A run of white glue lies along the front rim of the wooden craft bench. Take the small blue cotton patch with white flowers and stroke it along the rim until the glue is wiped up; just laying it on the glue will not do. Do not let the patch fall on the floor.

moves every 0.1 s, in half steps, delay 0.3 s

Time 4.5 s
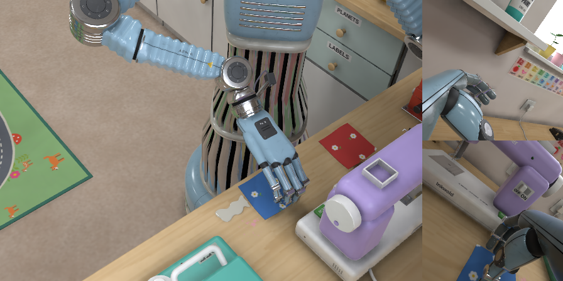C547 R539713416500600500556500417060t516551628i525627627m506627627r489628622l473631606e445640458 L607648401416535458454496589108t516477626i525345627m506345627r489344622l472344603e635685507

hold
R498508502t500505500i500495501m500495501r500495500l500495500 L500500500
R498504502500502500500
Ri500495500m500495500r500495500l500495500
Rt500505500i500495500m500495500r500495500l500495500
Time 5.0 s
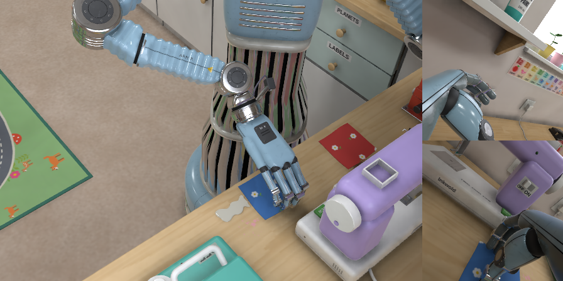C547 R538715416500600500556499417059t516551628i525626627m506627627r489628622l473631606e446643459 L606648401416535458454496589108t516477626i525345627m507345627r489344622l472344603e635685507

R500506502t500505500i500495500m500495500r500495500l500495500
Ri500495500m500495500r500495500l500495500
Rt500504499i500495500m500495500r500495500l500495500
Rt500504499i500495500m500495500r500495500l500495500
Rt500505499i500495500m500495500r500495500l500495500
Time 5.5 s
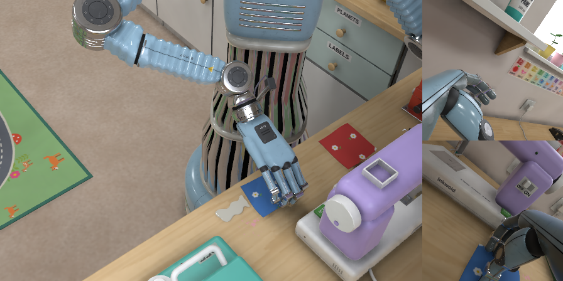C547 R539715416500600499556499417046t516556628i525619627m506620627r489619622l473622606e446643459 L606648401416535458454496589108t516477626i525345627m506345627r489344622l472344603e635685507

Rt500505499i500495500m500495500r500495500l500495500
Rt500505499i500495500m500495500r500495500l500495500
Rt500505499i500495500m500495500r500495500l500495500
Rt500505502i500495501m500495500r500495500l500495500
Rt500505500i500496501m500495500r500495500l500495500
